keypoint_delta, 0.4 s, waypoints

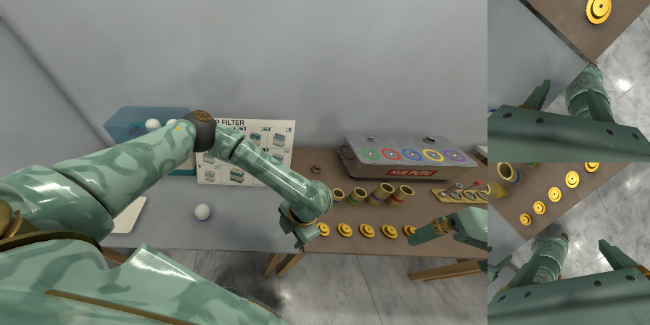R 420 370 86, 0 100 0, 91 0 -41, 110. L 145 526 178, 0 100 0, 43 0 -90, 69. Base. Head 24 48. Camera 640, 0 74 67, 100 0 0

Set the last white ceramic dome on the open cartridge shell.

R499500500 L502511499503499502500499500 B500500500
